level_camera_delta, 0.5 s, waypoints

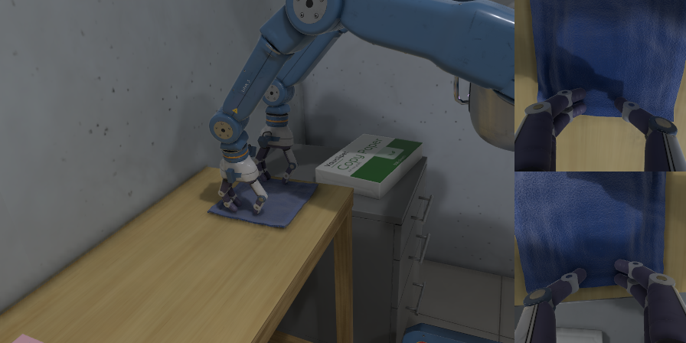R -3 506 1031, -12 99 -11, -87 -5 49, 40, tips 0 -29 145, 12 28 147, -12 28 147. L -81 506 885, 3 99 16, 88 5 -48, 40, tips 0 29 145, 12 -28 146, -12 -28 146. Camera 664, -4 42 90, 99 11 0

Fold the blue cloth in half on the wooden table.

R500507500500500500501t500500499i500500500m500500500 L500507499500500500499t500500500i500500500m500500500
